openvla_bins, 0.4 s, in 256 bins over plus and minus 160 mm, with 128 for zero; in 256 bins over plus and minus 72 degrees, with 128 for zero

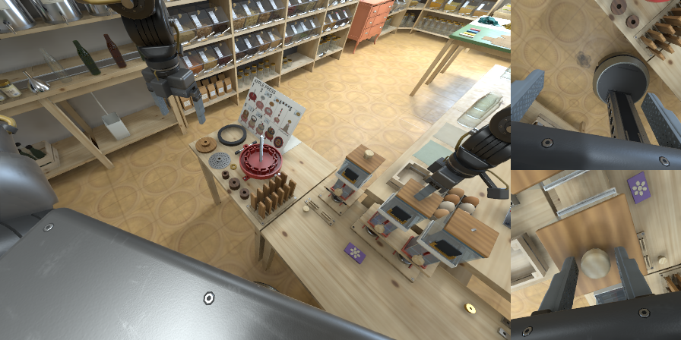R 516 69 570, 0 60 80, -87 40 -30, 42. L -204 -156 525, 0 61 80, 95 26 -20, 110. Base. Camera 832, 0 -60 -80

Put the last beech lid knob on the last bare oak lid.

128 128 128 128 128 128 154 128 128 128 128 128 128 255 128 128 128
